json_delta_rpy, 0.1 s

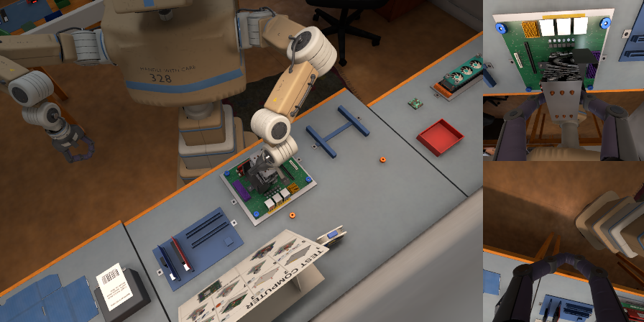R 309 -331 990, 0 0 -100, -71 70 0, 0, tips 0 -4 140, 0 5 144. L 388 242 960, -30 -16 -94, 49 -87 -1, 39, tips 0 28 145, 0 -28 146. Base. Camera 850 221 1866, -47 -5 -88, 6 99 -8

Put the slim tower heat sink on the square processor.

{"right": {"thumb": {"thumb_x": 0.0, "thumb_y": -4.8, "thumb_z": 5.3}, "index": {"index_x": 0.0, "index_y": 4.4, "index_z": 8.9}}, "left": {"position": {"x": -0.7, "y": 0.0, "z": -1.9}, "grip": 0.19}}
